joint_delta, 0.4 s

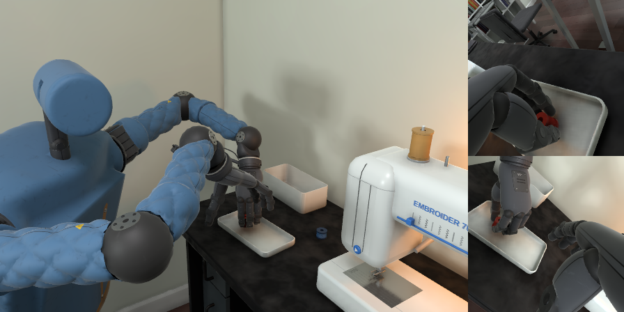R joints 121 8 -83 103 -102 71 -130, 493 123 141, 0 -1 -100, 64 77 -1, 96, tips 17 -26 116, 30 119 116, 6 120 117, -19 119 113. L joints -40 103 53 120 119 -54 -45, 480 291 26, 0 1 -100, -26 97 1, 15, tips 17 -30 124, 25 -61 125, 6 -63 125, -13 -55 121. Torso joints 142. Camera 684 -707 628, -21 90 -38, 97 23 -1

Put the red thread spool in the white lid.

Rt500500500i500500500m500500499r500499501 L502501501500501499501510t500506500i500494500m500494500r499493500
